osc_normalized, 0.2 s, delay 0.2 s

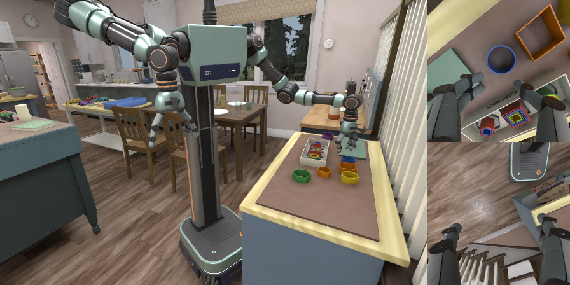R 363 -368 309, 0 0 -100, 0 100 0, 126, tips 0 -75 146, 12 74 147, -12 74 147. L 511 471 83, 0 0 -100, -20 -98 0, 50, tips 0 34 145, 12 -33 146, -12 -33 146. Base. Camera 968 -616 534, -78 51 -36, 56 82 -5

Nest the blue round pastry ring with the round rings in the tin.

[0.003, -0.001, -0.002, 0.000, 0.000, 0.000, -1.00, 0.000, 0.000, 0.000, 0.000, 0.000, 0.000, 0.000, 0.000, 0.000, 0.021, -0.006, -0.020, 0.000, 0.000, 0.000, 0.20, 0.000, 0.000, 0.000, 0.000, 0.000, 0.000, 0.000, 0.000, 0.000, 0.000, 0.000, 0.000]
